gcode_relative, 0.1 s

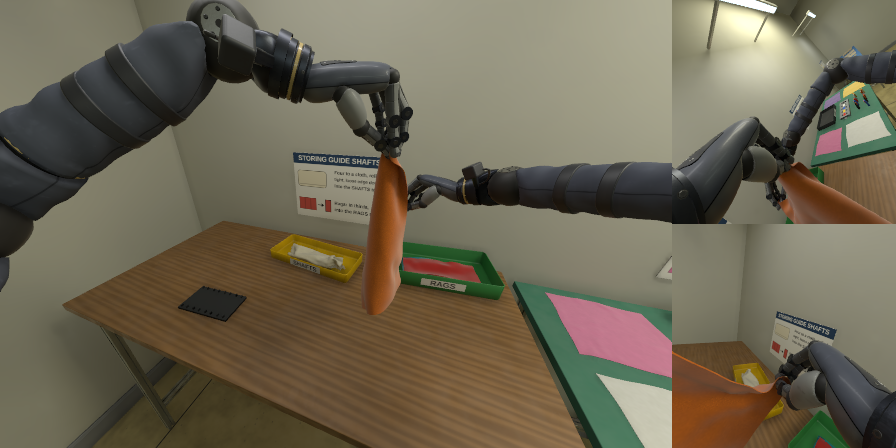R 681 -174 1185, 22 62 -76, 85 26 46, 0, tips 16 46 121, 22 57 125, 5 55 124, -13 52 122, -28 54 110. L 461 -77 1358, 17 -52 -84, -4 84 -53, 0, tips 10 -43 124, 20 -46 124, 4 -54 127, -13 -47 122, -28 -49 110. Base. Head 0 26. Camera 142 0 1399, 90 0 -44, 0 -100 0

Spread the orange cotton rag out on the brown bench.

G4 P0
